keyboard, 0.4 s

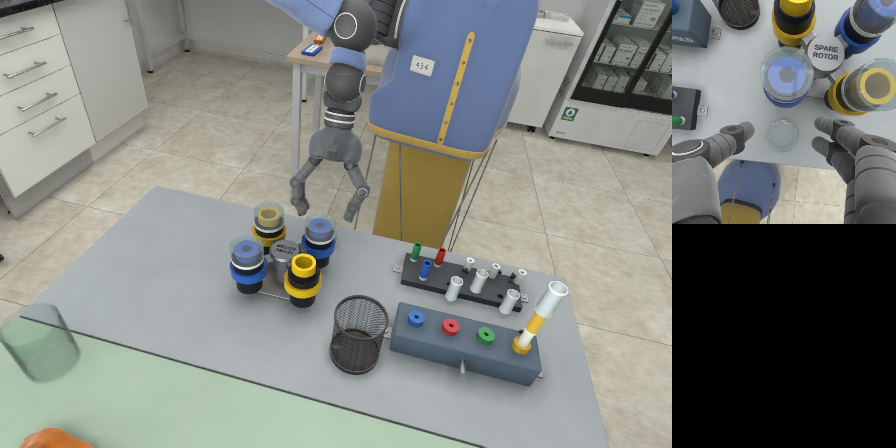R 27 547 701, -6 95 -29, -98 -1 18, 77, tips 0 -50 176, 15 49 178, -15 49 178. Base. Camera 1549, 6 64 76, 100 -9 0

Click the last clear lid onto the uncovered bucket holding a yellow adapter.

> d3 f31 w14
